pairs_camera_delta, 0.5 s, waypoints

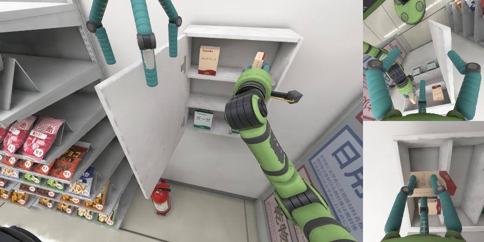R 233 -155 442, 46 -60 65, 44 79 42, 36. L -53 -82 218, 0 73 68, -98 -14 16, 102. Camera 409, 0 -73 -68

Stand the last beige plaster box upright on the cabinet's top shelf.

R: position x=+31 y=-41 z=+45 rotation rx=+0.1 ry=+0.6 rz=+0.6 grip=-3 | L: position x=+0 y=+0 z=-1
